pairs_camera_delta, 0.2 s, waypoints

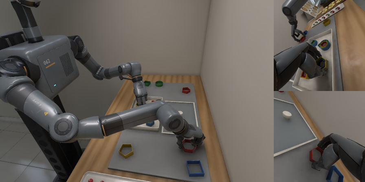R 226 229 675, 8 85 53, 96 -21 19, 59, tips 17 9 124, 27 86 125, 6 83 125, -13 40 66. L 19 78 935, 10 84 53, -31 -48 82, 43, tips 17 -16 123, 26 -75 124, 6 -75 125, -13 -42 57. Base. Camera 606, -9 -85 -53

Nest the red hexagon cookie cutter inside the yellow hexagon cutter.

R: position x=+0 y=+3 z=+2 rotation rx=+0.0 ry=+0.1 rz=+0.0 grip=-8 thumb thumb_x=+0 thumb_y=+4 thumb_z=+0 index index_x=+0 index_y=-4 index_z=+0 middle middle_x=+0 middle_y=-6 middle_z=+0 ring ring_x=+0 ring_y=+0 ring_z=+0 | L: position x=+0 y=+3 z=+1 rotation rx=+0.0 ry=+0.0 rz=+0.0 grip=-14 thumb thumb_x=+1 thumb_y=-12 thumb_z=-2 index index_x=+0 index_y=+5 index_z=-1 middle middle_x=+0 middle_y=+6 middle_z=-1 ring ring_x=+0 ring_y=+1 ring_z=+0 | base forward=+0 left=+0 turn_left=+0.0
